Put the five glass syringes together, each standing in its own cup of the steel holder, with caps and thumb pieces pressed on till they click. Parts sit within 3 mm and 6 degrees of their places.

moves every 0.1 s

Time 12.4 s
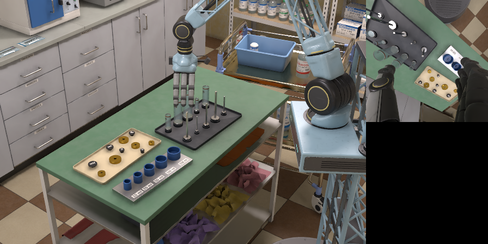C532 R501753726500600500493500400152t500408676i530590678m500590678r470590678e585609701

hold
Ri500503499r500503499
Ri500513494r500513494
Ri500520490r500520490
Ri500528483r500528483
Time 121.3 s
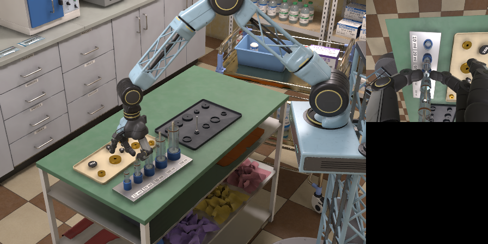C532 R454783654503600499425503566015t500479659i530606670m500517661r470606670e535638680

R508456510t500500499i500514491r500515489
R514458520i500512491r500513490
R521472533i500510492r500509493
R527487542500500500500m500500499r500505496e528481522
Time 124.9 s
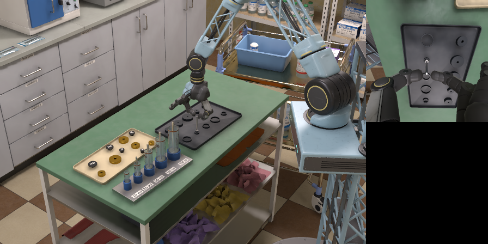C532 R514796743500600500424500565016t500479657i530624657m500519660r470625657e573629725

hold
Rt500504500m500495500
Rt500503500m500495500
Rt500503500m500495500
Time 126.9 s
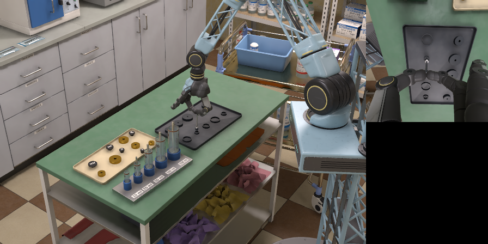C532 R514789744500600500424500565000t500487658i530612667m500508660r470613666e576626723

R500454499
R500448499t500509494m500485491r500498501e528475483
R498445498e528475482
R497446495t500510494i500503497m500484490r500498501e525477479
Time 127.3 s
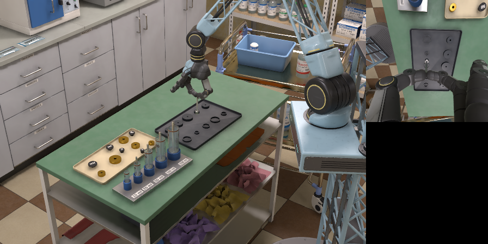C532 R514767743499600501424499565000t500486658i530613667m500508660r470611667e587615715

R491449487
R485454478t500511493i500503498m500483489r500499501
R478464469
R473475462t500512492i500504497m500481488r500498502
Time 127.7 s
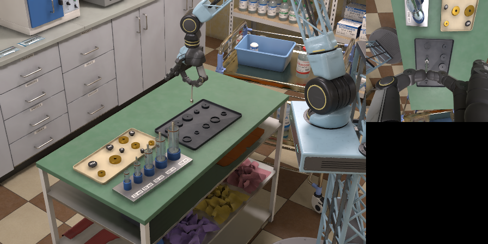C532 R506749732500600501424499565000t500487658i530614666m500508660r470610668e592608704

R470486457
R469494455t500513492m500480487r500497502
R469499455t500514491i500500499m500479486e481505493
R468500455e480506494
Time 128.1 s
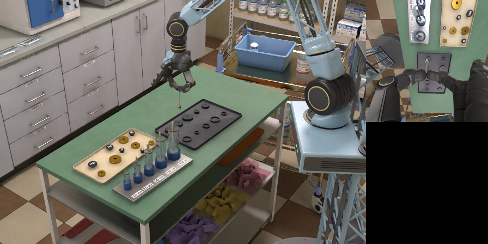C532 R493747713500600500424500565000t500487659i530612668m500508661r470607670e585608698

R469500455t500515490i500501499m500478484r500498501e479506492
R469499454e478506490
R469500454i500504497m500477483r500498501e477508490
R469500455e476509490
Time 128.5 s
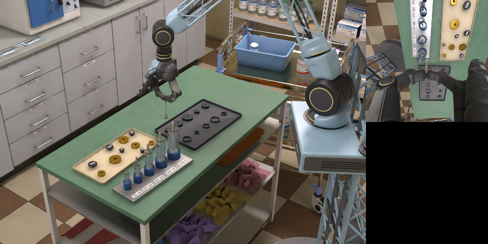C532 R481746696500600500424500566000t500487659i530609669m500508661r470605671e576611694

R469500455t500516489i500503498m500476482r500498501
R469499454
R469499454t500517488m500474481r500497502
R469500455
